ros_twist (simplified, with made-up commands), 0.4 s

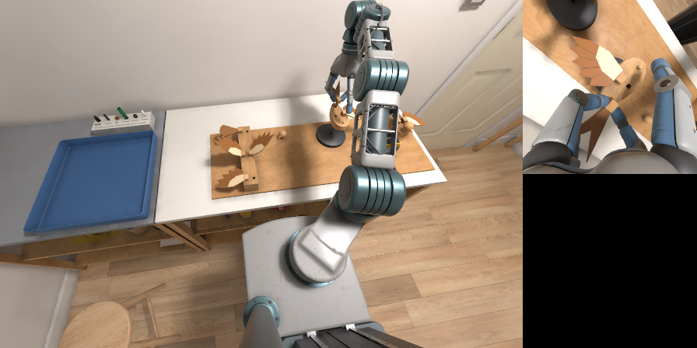R 610 -239 178, -26 1 -97, 0 100 1, 11, tips 0 -15 156, 97 0 156, 0 15 156, -97 0 156. Base. Head -8 61. Camera 4 154 737, 48 -7 -87, -14 -99 0

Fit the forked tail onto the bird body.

twist: {linear: {x: 0.000, y: 0.000, z: -0.021}, angular: {x: 0.00, y: 0.00, z: 0.00}}
gripper: {position: 0.000}
thumb: {thumb_x: 0.000, thumb_y: 0.000, thumb_z: 0.000}
index: {index_x: 0.000, index_y: 0.000, index_z: 0.000}
middle: {middle_x: 0.000, middle_y: 0.000, middle_z: 0.000}
ring: {ring_x: 0.000, ring_y: 0.000, ring_z: 0.000}
cmd_vel: {linear: {x: 0.000, y: 0.000}, angular: {z: 0.000}}
head: {pan: 0.00, tilt: 0.00}
